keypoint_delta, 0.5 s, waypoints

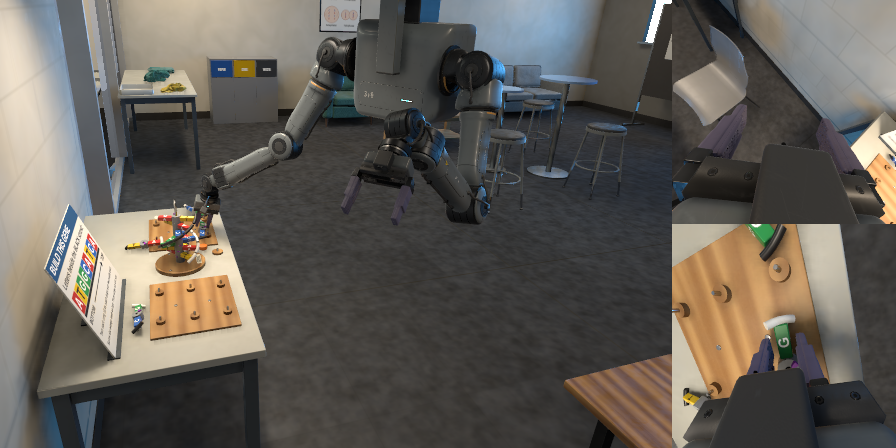R -506 823 1838, -30 93 22, 94 25 24, 32. L 81 365 897, -34 65 -67, -89 0 45, 94. Base. Camera 854, 1 40 92, 100 -4 0

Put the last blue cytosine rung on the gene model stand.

R498507502529509508469493492 L500499499501501501501501502 B500500500
